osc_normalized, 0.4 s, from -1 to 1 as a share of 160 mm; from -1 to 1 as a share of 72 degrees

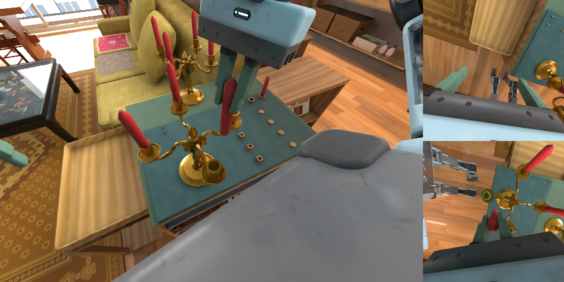R 348 -164 371, -1 20 -98, 95 32 5, 20. L 473 225 305, 0 0 -100, 0 -100 0, 110. Base. Head -32 54. Camera 199 -39 528, 50 -31 -81, -53 -85 0

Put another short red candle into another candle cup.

[-0.173, 0.226, -0.084, -0.005, -0.001, 0.147, 0.82, 0.000, 0.000, 0.000, 0.000, 0.000, 0.000, -1.00, 0.000, 0.000, 0.000, 0.000, 0.000]
